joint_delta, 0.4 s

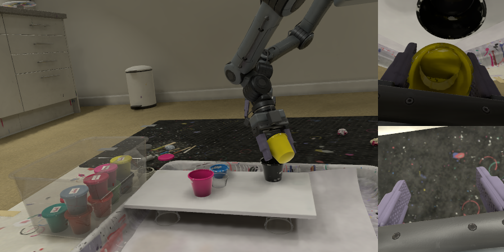R joints 30 34 -67 94 -45 -21 -155, 381 -24 187, 8 56 -82, 100 -1 9, 94. L joints 59 44 -108 89 -83 -25 -91, 287 397 172, -30 44 -85, -82 -57 0, 66. Torso joints 57. Base. Camera 254 1264 480, 31 -92 -24, -95 -30 -10

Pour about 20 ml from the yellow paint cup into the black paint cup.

R500500500501499500501500 L553410378439498584542497
